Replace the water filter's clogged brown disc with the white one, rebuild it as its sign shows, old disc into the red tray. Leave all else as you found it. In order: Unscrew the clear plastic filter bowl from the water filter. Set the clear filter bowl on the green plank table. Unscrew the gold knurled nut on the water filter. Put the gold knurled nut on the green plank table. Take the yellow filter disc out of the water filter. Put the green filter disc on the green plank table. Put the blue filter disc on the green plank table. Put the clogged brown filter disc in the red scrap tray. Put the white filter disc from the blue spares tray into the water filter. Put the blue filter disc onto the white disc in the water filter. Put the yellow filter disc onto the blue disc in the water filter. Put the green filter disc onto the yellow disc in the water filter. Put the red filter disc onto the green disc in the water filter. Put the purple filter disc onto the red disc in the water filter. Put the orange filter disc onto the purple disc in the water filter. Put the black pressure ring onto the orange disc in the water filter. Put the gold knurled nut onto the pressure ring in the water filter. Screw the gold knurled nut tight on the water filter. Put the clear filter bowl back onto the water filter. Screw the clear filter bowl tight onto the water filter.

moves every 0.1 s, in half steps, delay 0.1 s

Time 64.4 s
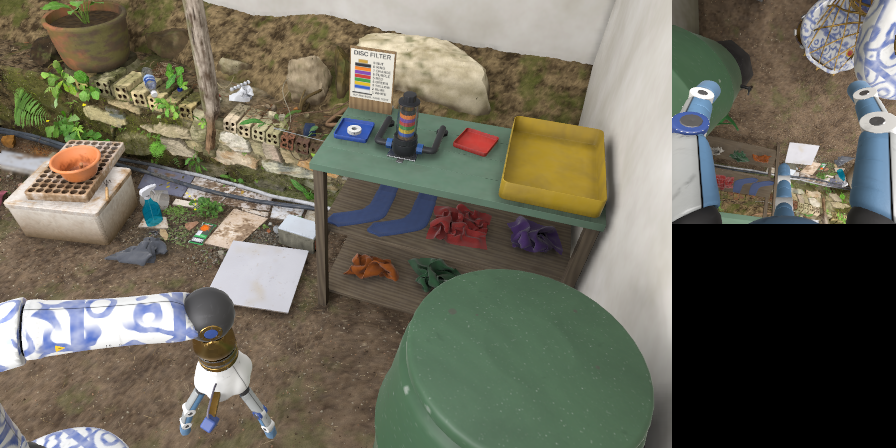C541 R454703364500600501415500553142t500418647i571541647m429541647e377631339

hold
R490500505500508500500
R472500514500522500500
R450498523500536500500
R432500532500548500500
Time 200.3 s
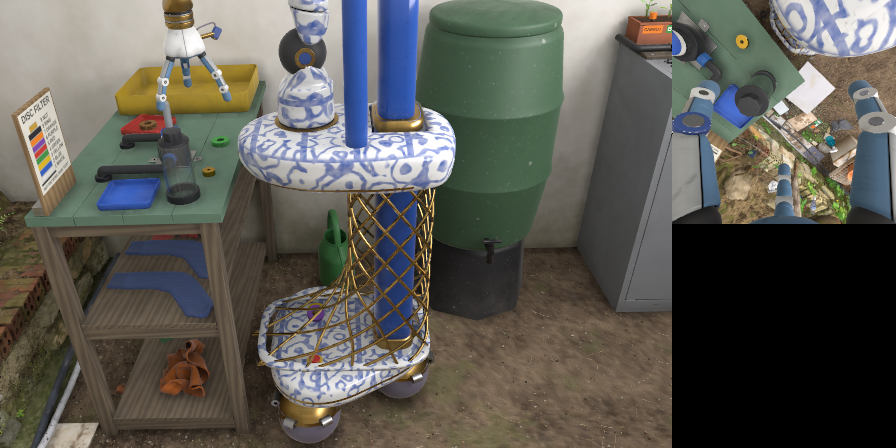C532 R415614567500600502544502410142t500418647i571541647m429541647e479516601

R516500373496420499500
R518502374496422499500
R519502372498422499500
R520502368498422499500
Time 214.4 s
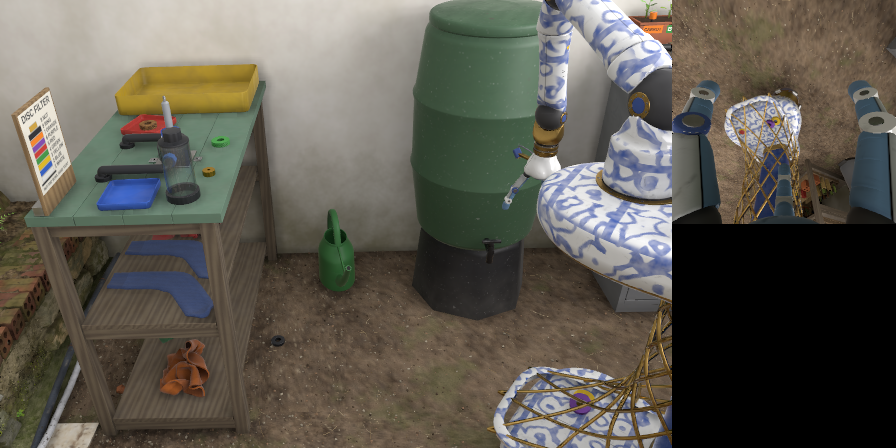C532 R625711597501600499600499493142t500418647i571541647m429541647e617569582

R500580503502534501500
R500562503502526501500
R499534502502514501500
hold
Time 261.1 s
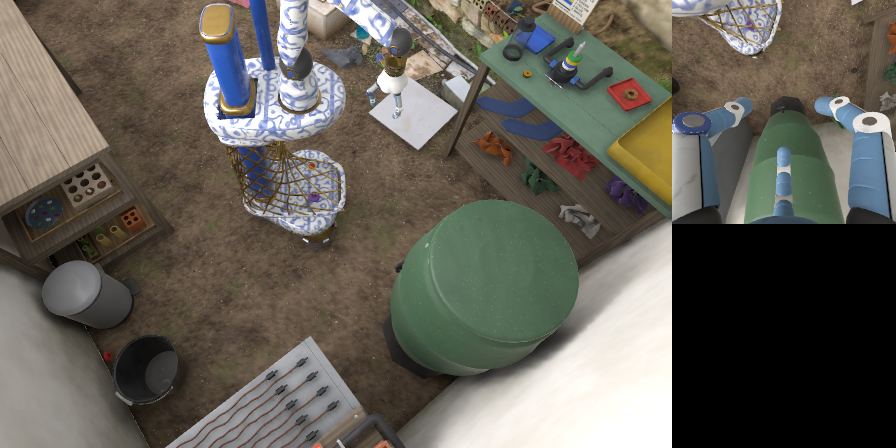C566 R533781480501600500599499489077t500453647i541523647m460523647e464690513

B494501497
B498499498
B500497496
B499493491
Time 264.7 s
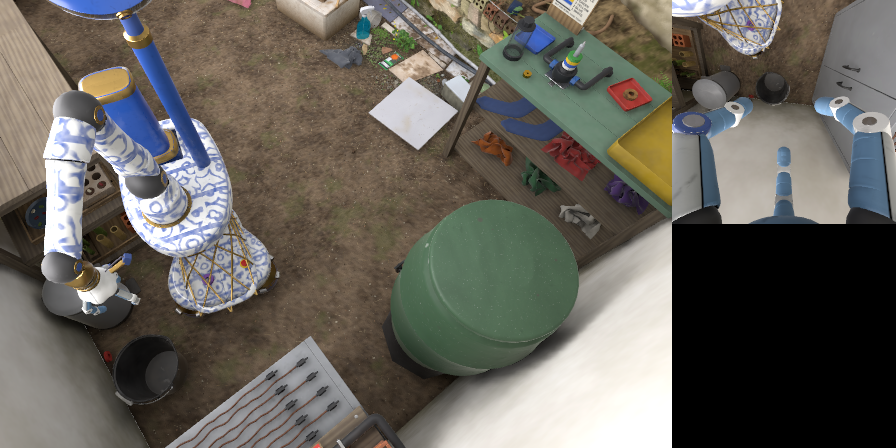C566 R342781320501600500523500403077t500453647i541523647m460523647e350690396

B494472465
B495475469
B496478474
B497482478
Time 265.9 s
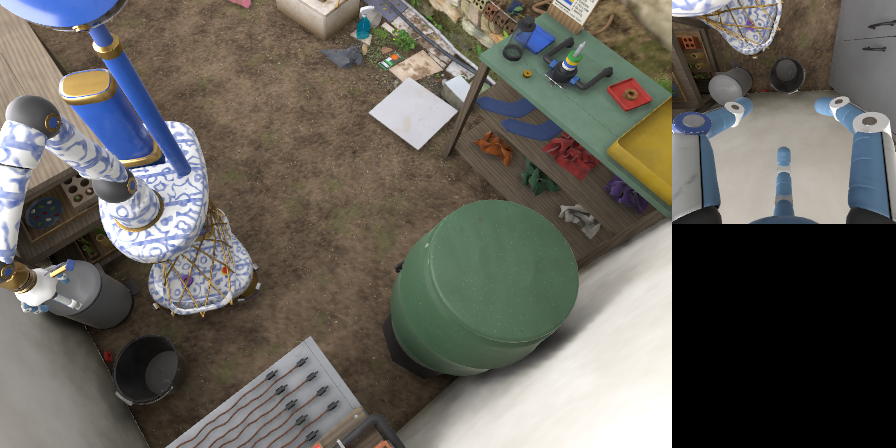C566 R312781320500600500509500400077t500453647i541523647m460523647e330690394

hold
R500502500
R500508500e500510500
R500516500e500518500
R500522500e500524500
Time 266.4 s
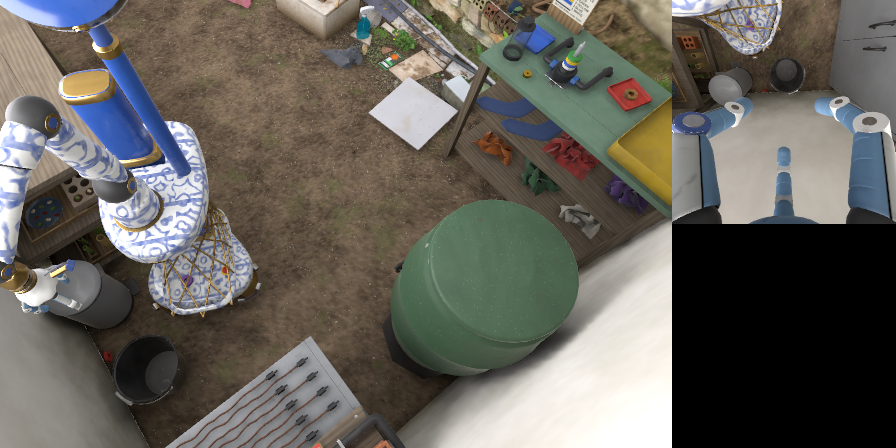C566 R312783320500600500509500400077t500453647i541523647m460523647e330691394

R500528500e500530500
R500534500e500536500
R500540500e500540500
R500546500e500542498
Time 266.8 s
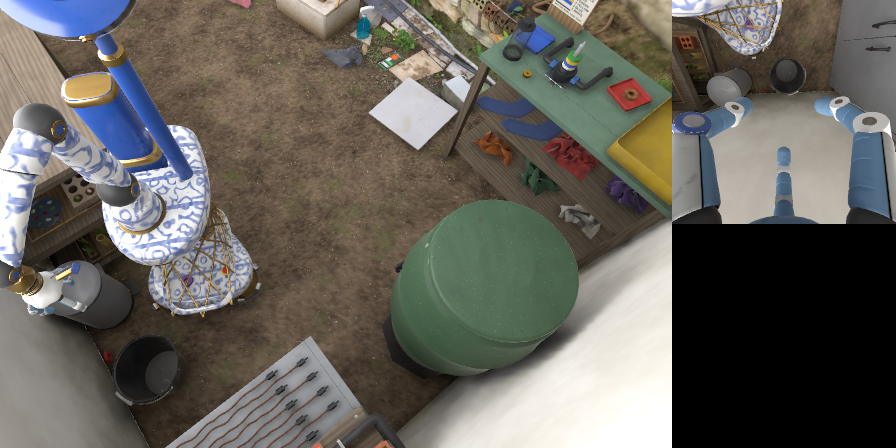C566 R312790320500600500509500400077t500453647i541523647m460523647e330699394

R500550500e499542496
R500548500e500542498
R500544500e500542500
R500542500e500542500
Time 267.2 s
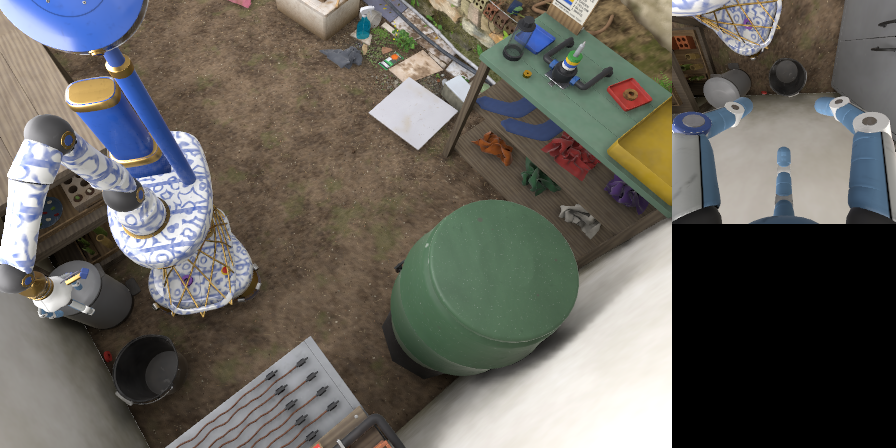C566 R312800320500600500509500400077t500453647i541523647m460523647e330708393

R500542500e500542500
R500542500e500542500
R500540500e500542500
R500538500e500542502
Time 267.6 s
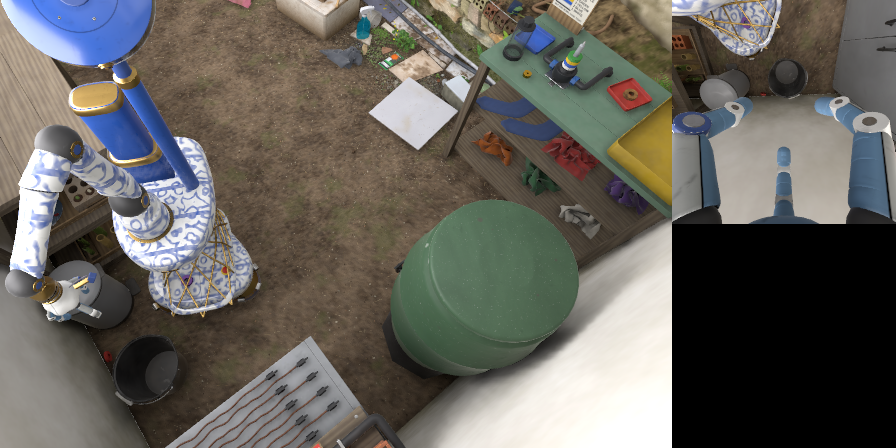C566 R312810320500600500509500400077t500453647i541523647m460523647e330717393

R500540500e500542502
R500542500e500542500
R500542500e500542500
R500542500e500542500
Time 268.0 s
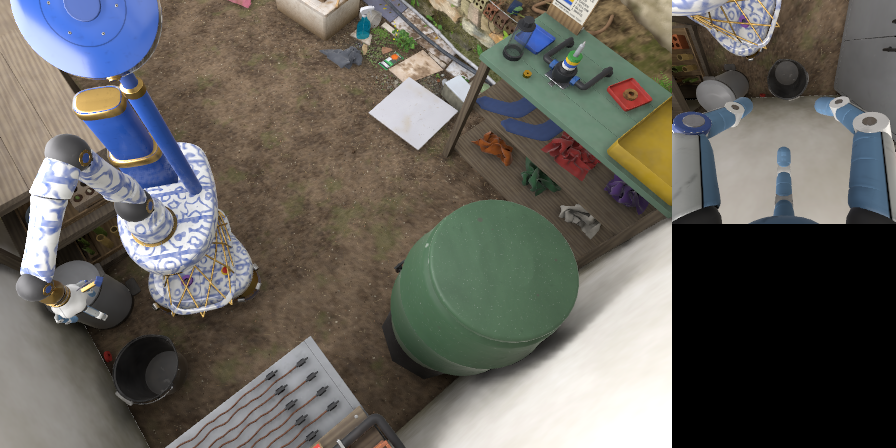C566 R312819320500600500509500400077t500453647i541523647m460523647e330726393

R500540500e500540500
R500540500e500540500
R500538500e500540500
R500538500e500540500
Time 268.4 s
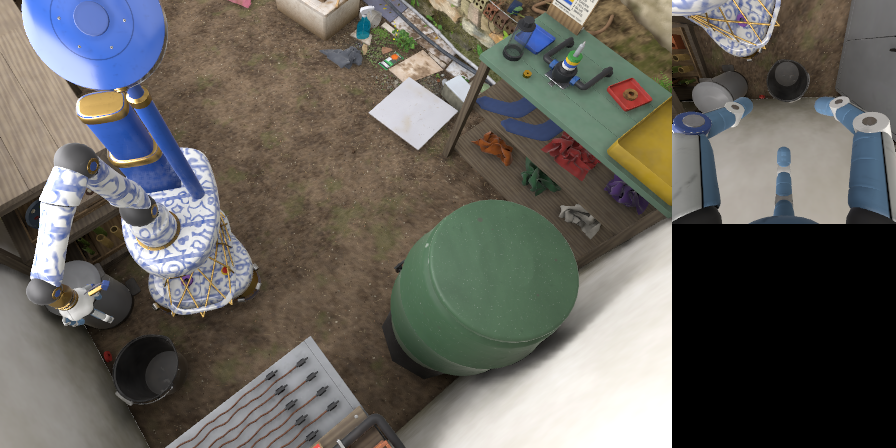C566 R312828320500600500509500400077t500453647i541523647m460523647e330735393

R500540500e500540500
R500540500e500540500
R500538500e500540500
R500538500e500540500
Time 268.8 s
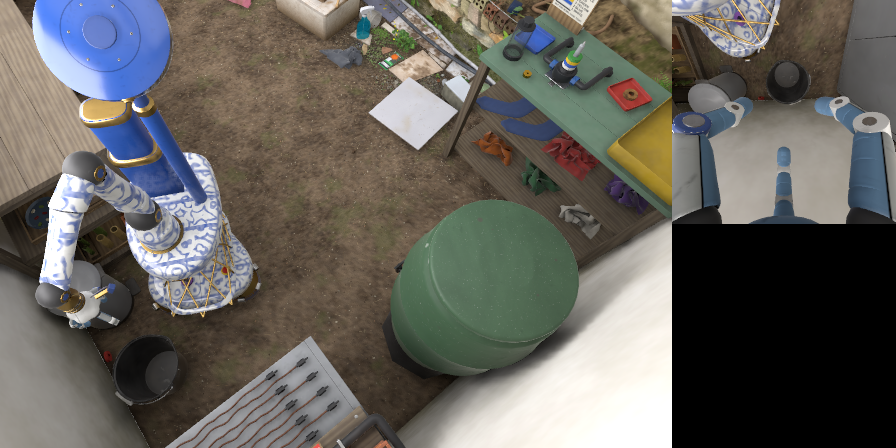C566 R312836320500600500509500400077t500453647i541523647m460523647e330744393

R500542500e500540500
R500542500e500540500
R500538500e500540500
R500536500e500540502
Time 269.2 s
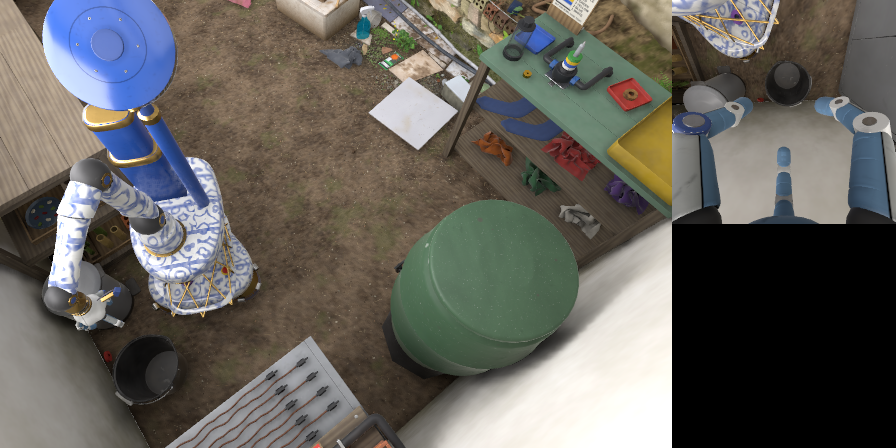C566 R312845320500600500509500400077t500453647i541523647m460523647e330753393

R500540500e500542500
R500542500e500542500
R500542500e500542500
R500540500e500542500
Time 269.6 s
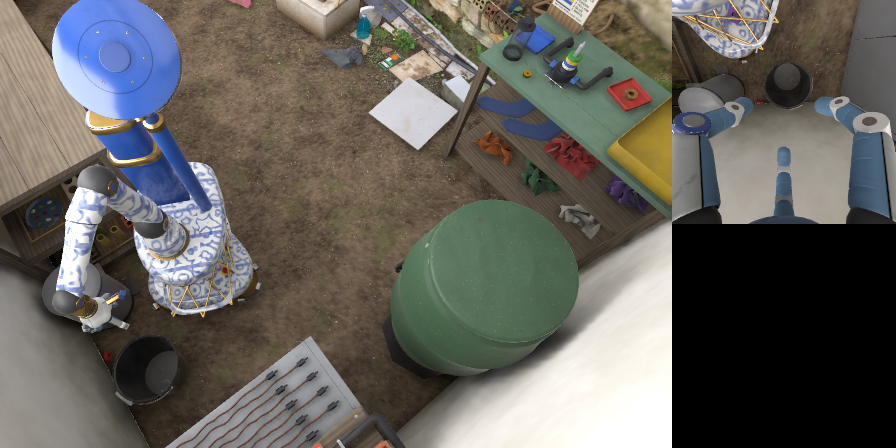C566 R312854320500600500509500400077t500453647i541523647m460523647e330762393

R500540500e500542500
R500540500e500540500
R500542500e500540500
R500542500e500542500
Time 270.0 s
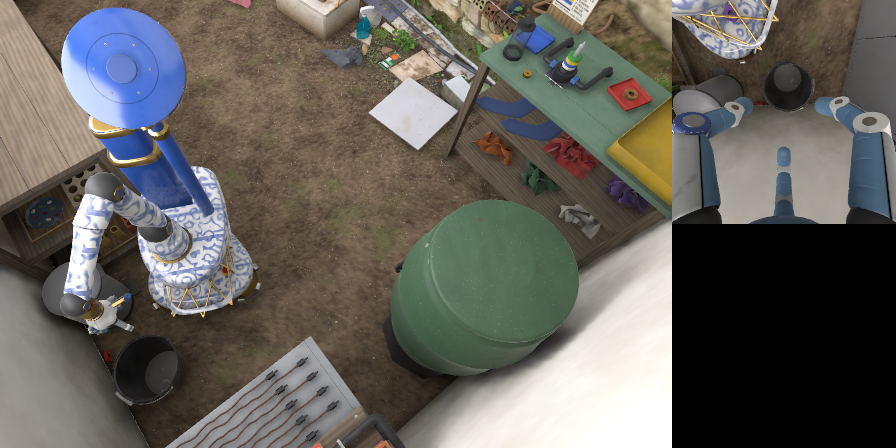C566 R312863320500600500509500400077t500453647i541523647m460523647e330771393

R500542500e500542500
R500540500e500542500
R500540500e500540500
R500540500e500540500
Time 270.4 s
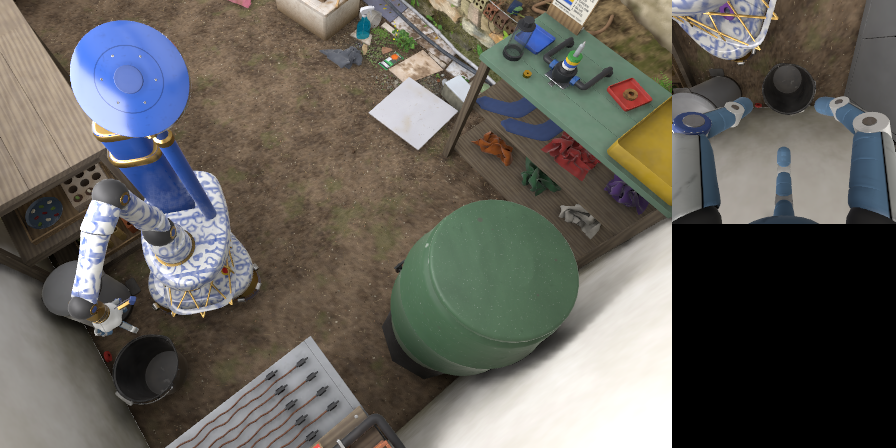C566 R312872320500600500509500400077t500453647i541523647m460523647e330780393

R500536500e500540502
R500528500e501540504
R500522500e501534504
R500516500e500522502
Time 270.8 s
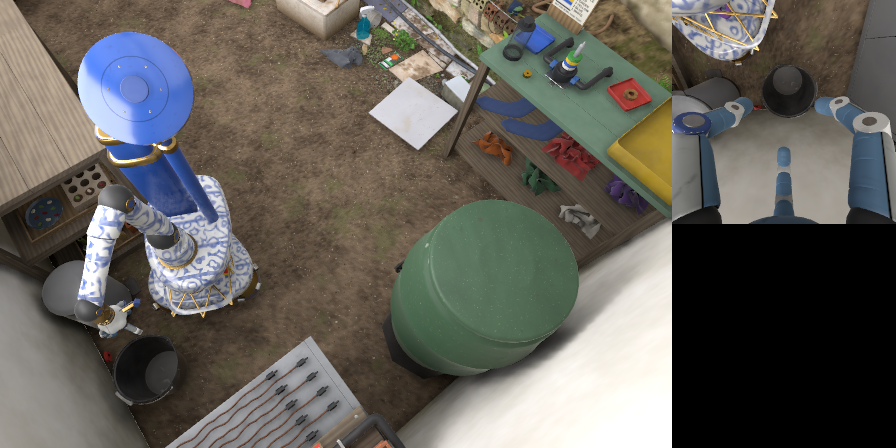C566 R312880320500600500509500400077t500453647i541523647m460523647e330788394

R500510500e500510500
hold
hold
hold
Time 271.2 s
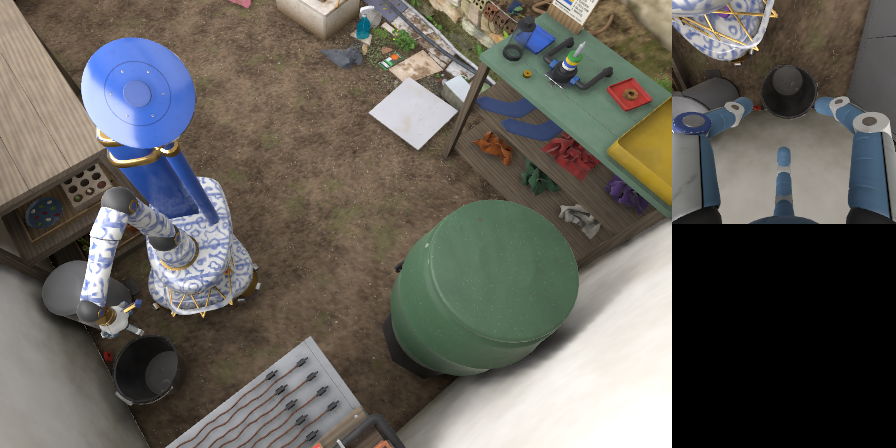C566 R312881320500600500509500400077t500453647i541523647m460523647e330790394

R500508500
R500520500e500518500
R500534500e500536502
R500544500e500544500
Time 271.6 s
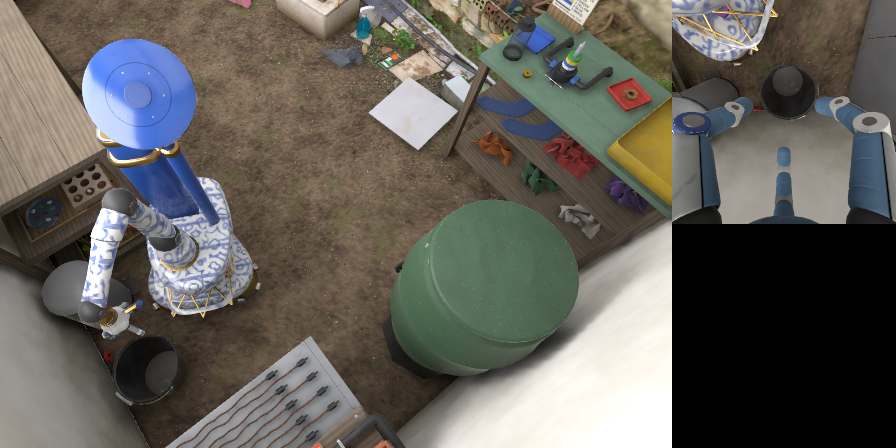C566 R312886320500600500509500400077t500453647i541523647m460523647e330793394

R500550500e499542496
R500550500e499542496
R500542500e500542500
R500540500e500542502
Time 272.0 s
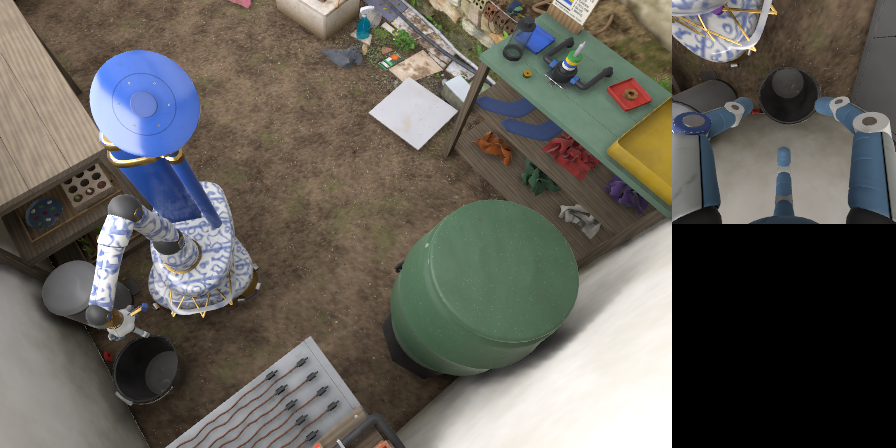C566 R312896320500600500509500400077t500453647i541523647m460523647e330803393

R500542500e500542500
R500542500e500542500
R500538500e500542502
R500526500e500540506
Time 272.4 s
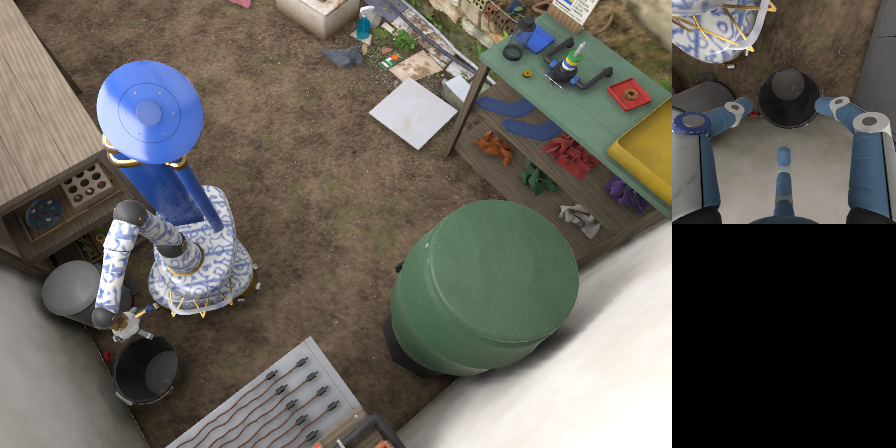C566 R312905320500600500509500400077t500453647i541523647m460523647e330812393

R500510500
R500502500
hold
hold
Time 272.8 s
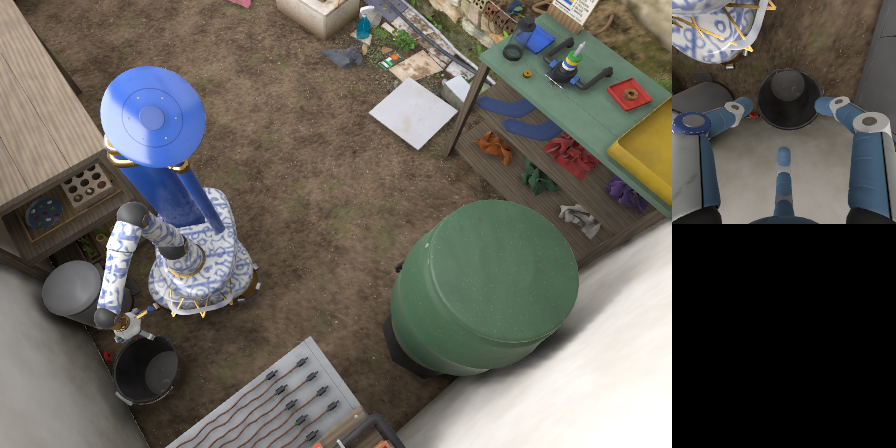C566 R312906320500600500509500400077t500453647i541523647m460523647e330814394

hold
R474512504500502500500t500497500i502502500m497502500
R446526507500504500500t500492500i507505500m493504500
R424538509500506500500t500487500i512507500m488507500
R410544512500508502500t500483500i515509500m485509500
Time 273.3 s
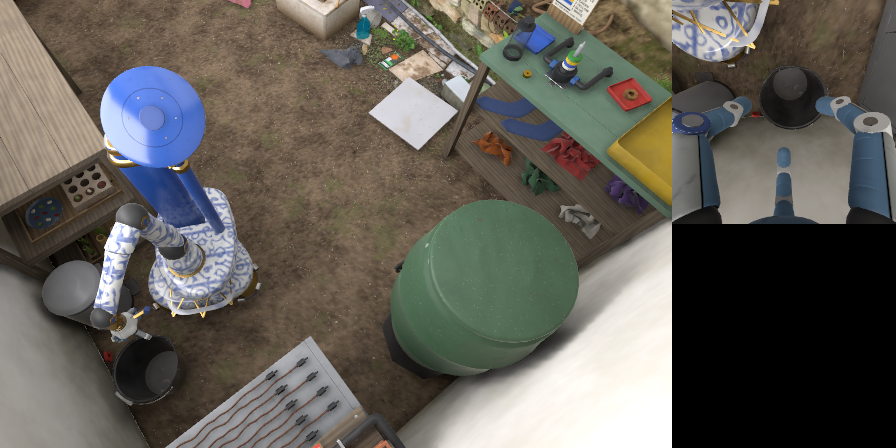C566 R304910321501600500508500400086t500448647i544526647m456525647e329815390

R402546514500508502500t500482500i516509500m484510500
R402546512500508500500t500482500i516509500m484510500
R402548512500508500500t500483499i515509499m485509499
R402548514500508502500
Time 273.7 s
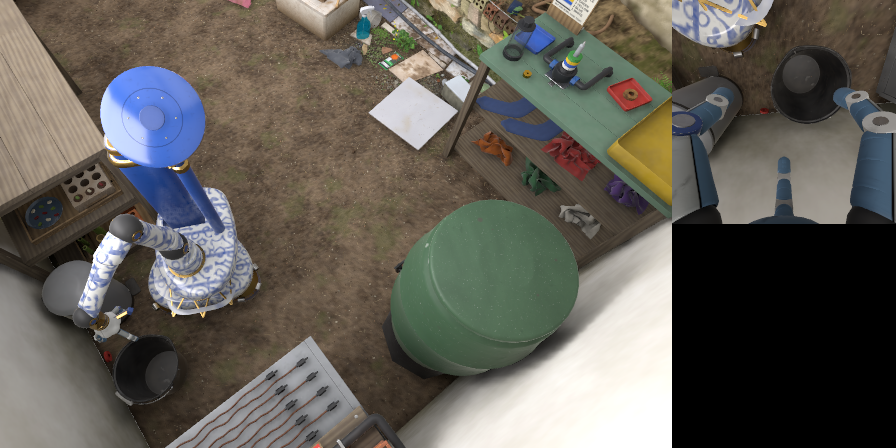C566 R283920323501600500501500400131t500426647i563537647m437537647e323818379

R401546515500508502500t500494500
R402546512499508502500
R402548512499508502500
R404548512500508502500
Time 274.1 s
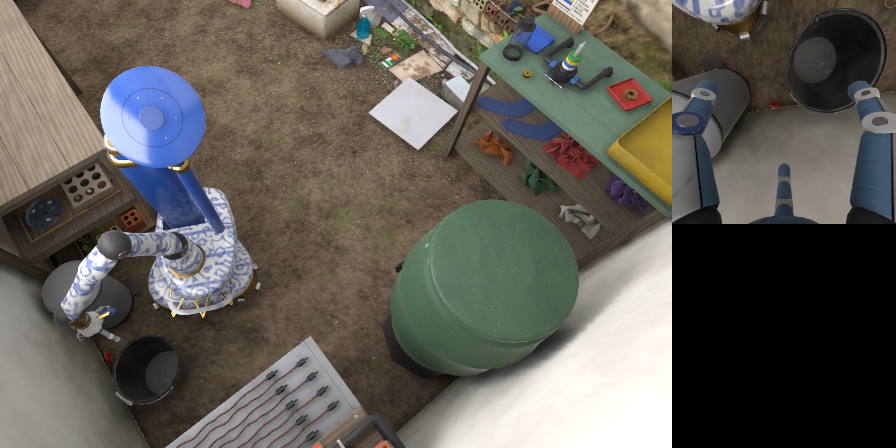C566 R262930326501600500495500400142t500417647i571541646m429541646e312824368

R410554510500506502500
R418562508499506502500
R430572507499506502500
R441580504
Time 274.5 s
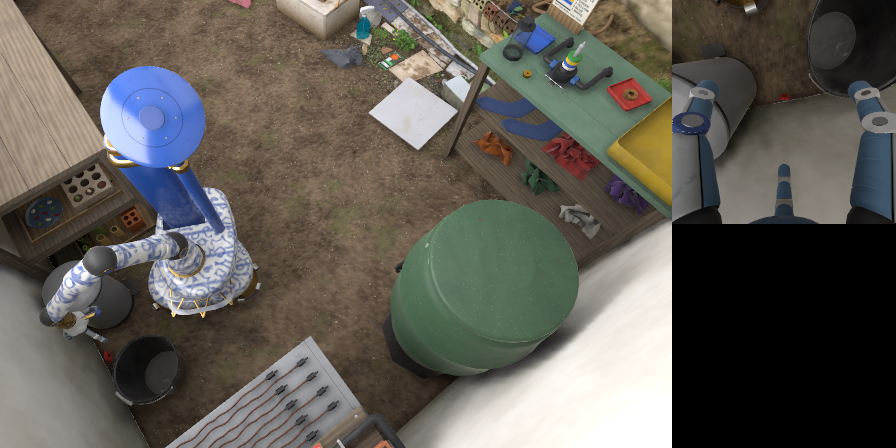C566 R243943329501600500490500400142t500417647i571541646m429541646e298834359

R459586502499502502500
R473590499498502500500
R485592498
R493592496
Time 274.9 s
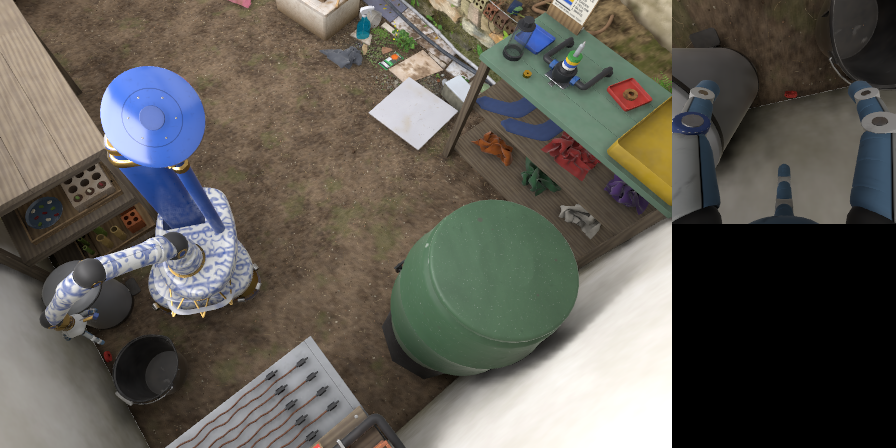C566 R234962329501600500488500401142t500417647i571541646m429541646e287845353

R497592497
R499590496
R500590498
R500590498
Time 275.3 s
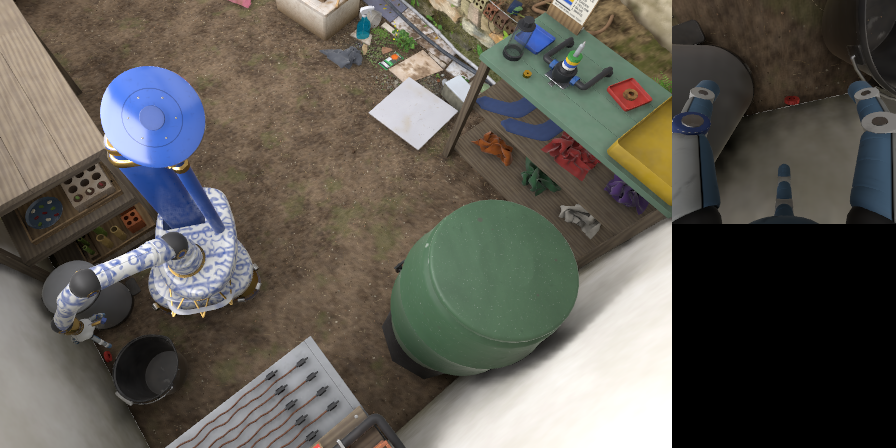C566 R234982329501600500488500401142t500417647i571541646m429541646e280858349

R498588499
R497590497
R497590497
R498588499
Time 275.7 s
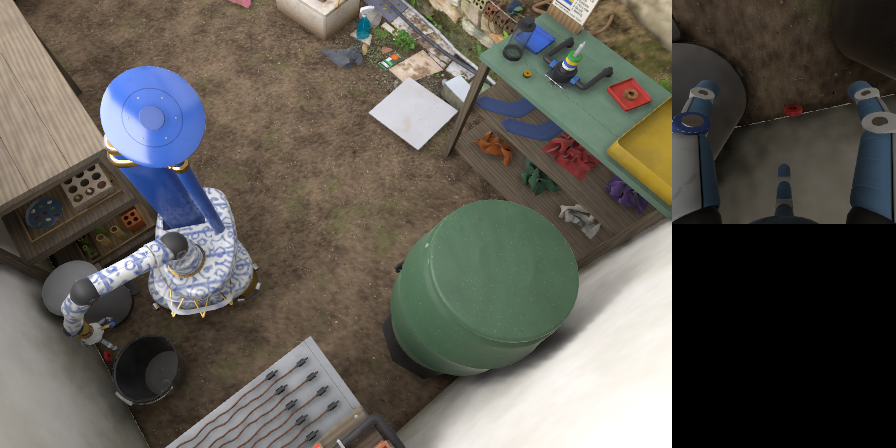C566 R233999328501600500488500401142t500417647i571541646m429541646e273874346

R500578500
R500564498
R500536498
R500512500
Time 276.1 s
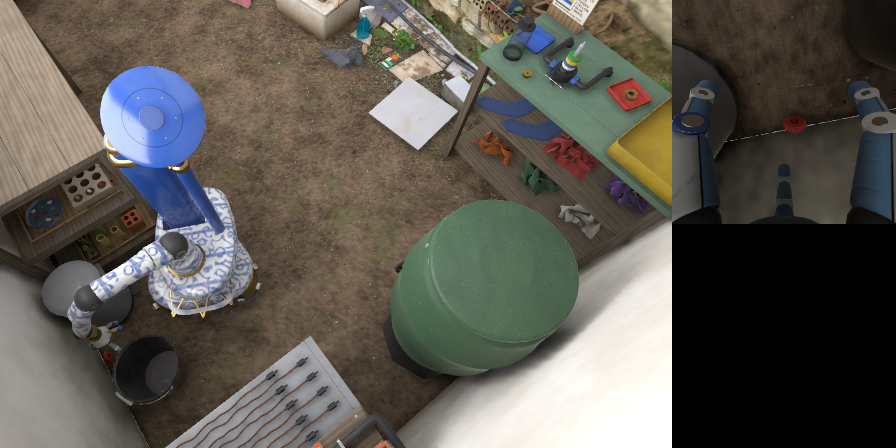C566 R233999328501600500488500401142t500417647i571541646m429541646e270885345

hold
hold
R496518491
R491542480
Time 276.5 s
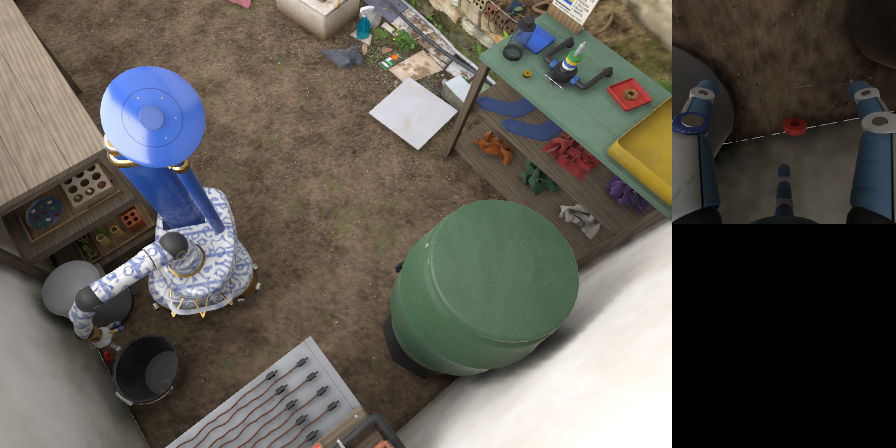C566 R233999328500600500488500401142t500417647i571541646m429541646e270887345

R489554474
R489556472500500502500
R491554473
R492548477
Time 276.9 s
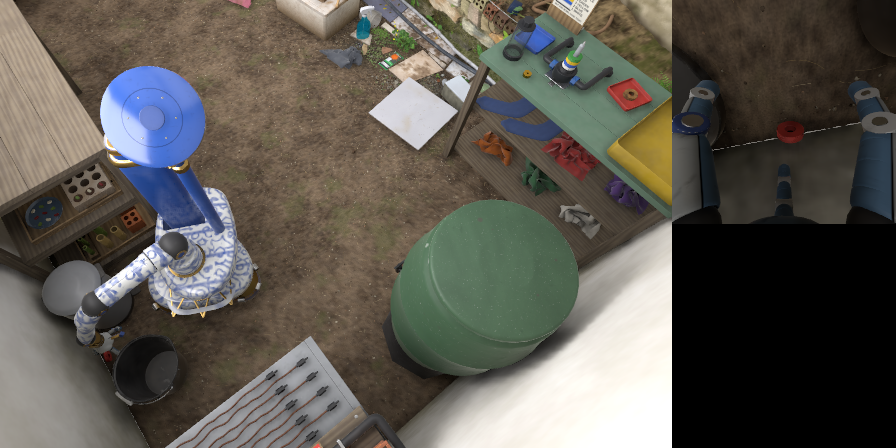C566 R230999322500600501488501401142t500417647i571541646m429541646e271902343

R495528487
R497508497
hold
R500500500
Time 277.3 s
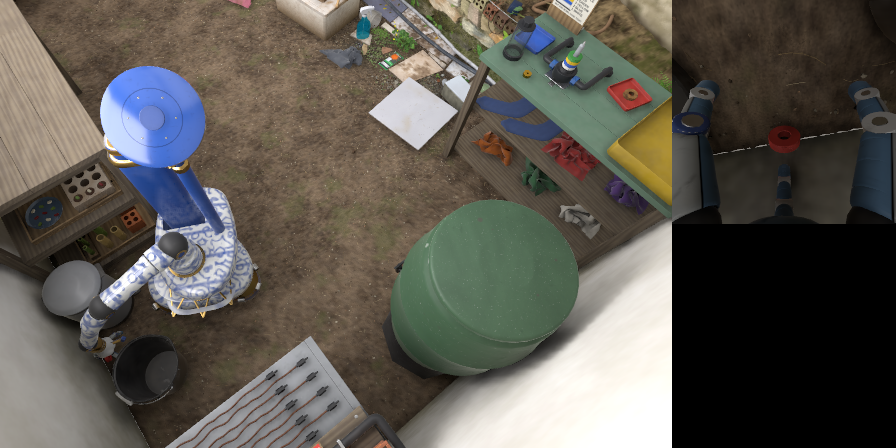C566 R229999320500600500488500401142t500417647i571541646m429541646e271907343

R500502500
R502512500
R502524500
R502528501
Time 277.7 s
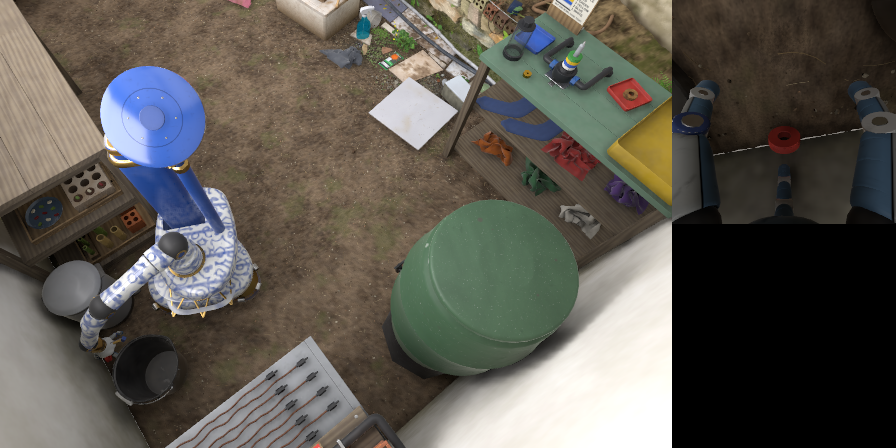C566 R230999320500600500488500401142t500417647i571541646m429541646e272910343

R503526503
R509516504
R516506506
R518500508
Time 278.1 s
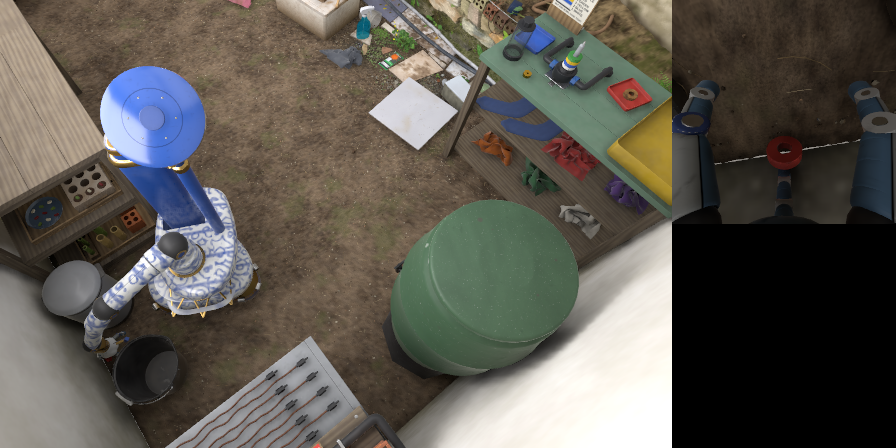C566 R231999320500600500488500401142t500417647i571541646m429541646e272912344

R518498508
R518500508
R518498506
R518486506
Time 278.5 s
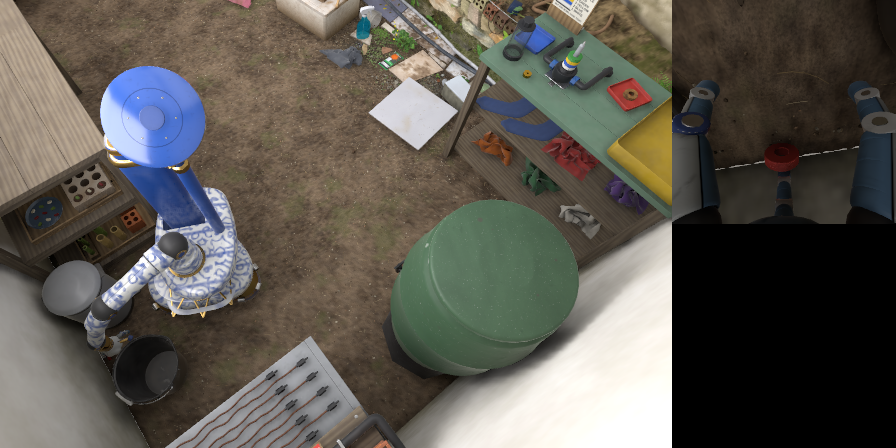C566 R235999322500600500488500401142t500417647i571541646m429541646e272909343

R518476508
R512482505
hold
R500498500
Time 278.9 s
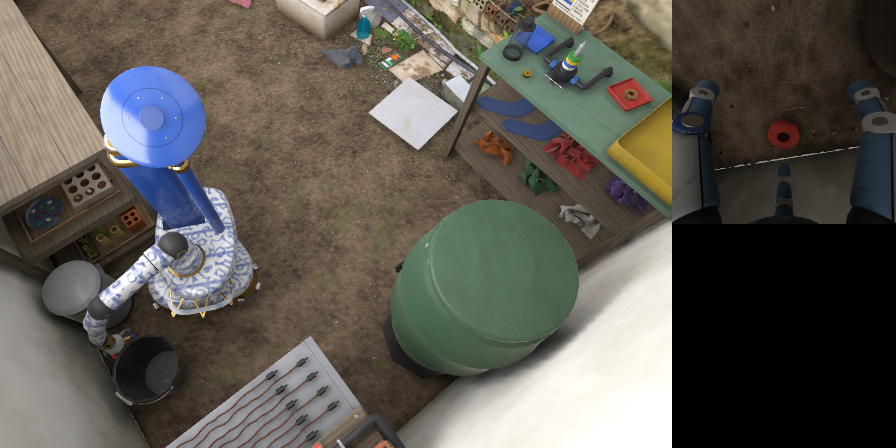C566 R238999323500600500488500401142t500417647i571541646m429541646e272904342

hold
R498500500500502500500t500503500i497498501m503498501
R493502498500510500500t500509500i492495501m508495501
R486504495500520500500t500512499i489493500m511493500
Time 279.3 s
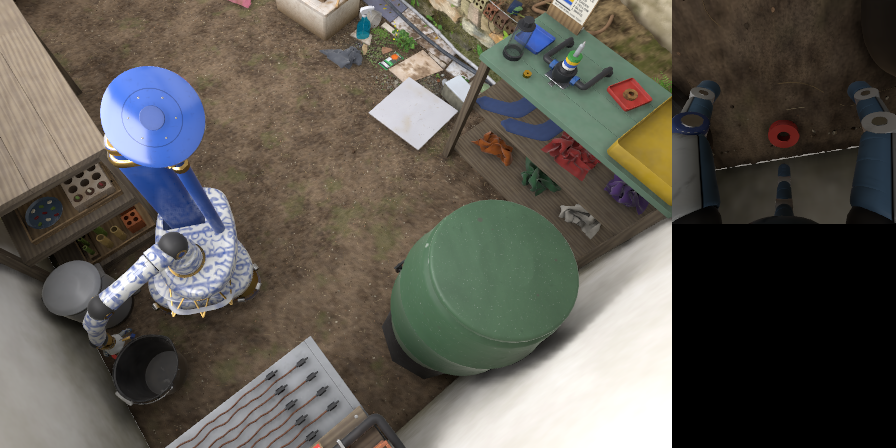C566 R238999323500600500485500401142t500421647i568540647m432540647e272905342

R484504494500524500500t500511500i490494500m510494500
R484504494500526500500t500508499i491495499m509495499
R486506495500526500500t500506500i491495500m510494500
R484506494498524500500t500505500i490494500m510494500
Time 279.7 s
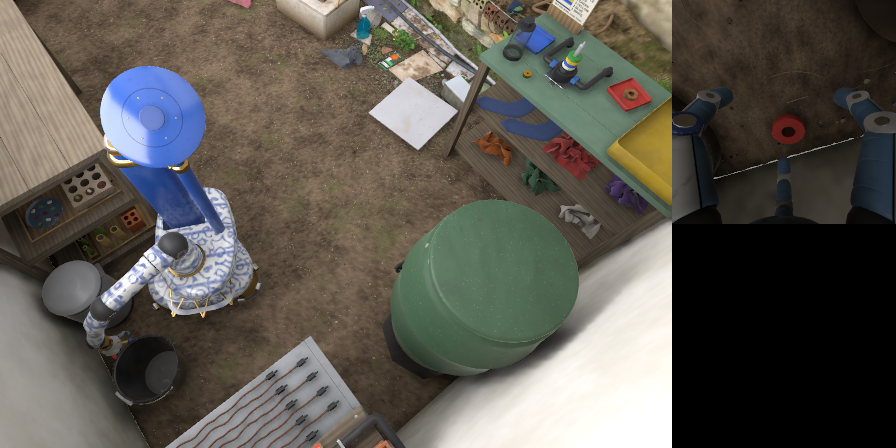C566 R234999322500600501466500406114t500433646i555532647m445532646e273909342

R484504494498524500500t500506500i490494500m511494500
R484504494500526500500t500507500i490494500m510494500
R484504494500526500500t500508500i491495500m504497500
R484506494500524500500t500509500i496498500m504497500
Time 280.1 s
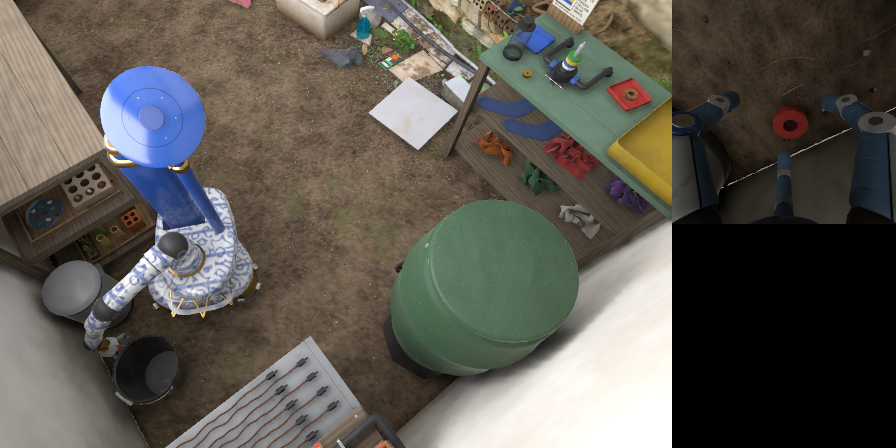C566 R231999320500600500449500414091t500441647i544525647m456525647e273913342

R484504494500524500500t500509500i497498500m503498500
R486504493500526500500t500509500
R484504496500526502500t500499500i494497499m505498500
R484506496500524502500t500508499i485491497m515492497
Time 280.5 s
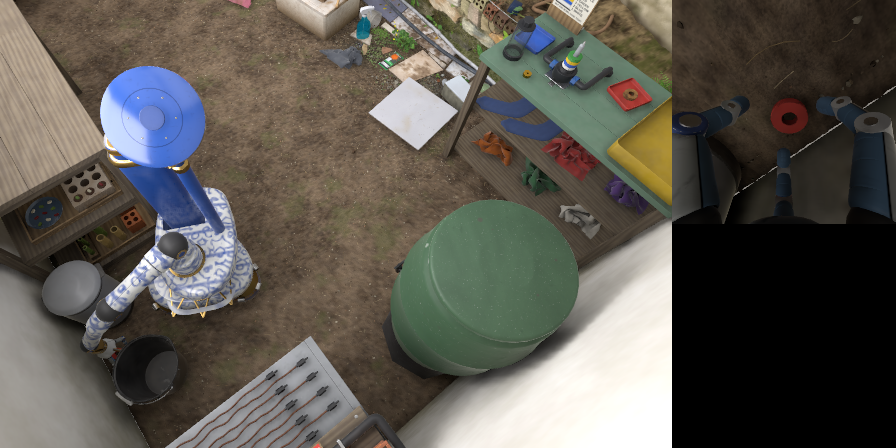C566 R227999319500600500433500425080t500451647i541524647m459523647e274917343

R484506494498524500500t500502500i498499500m502499500
R486504493498524500500t500512499i492495499m510494499
R491502496500514500500t500499500i508505501m493504501
hold
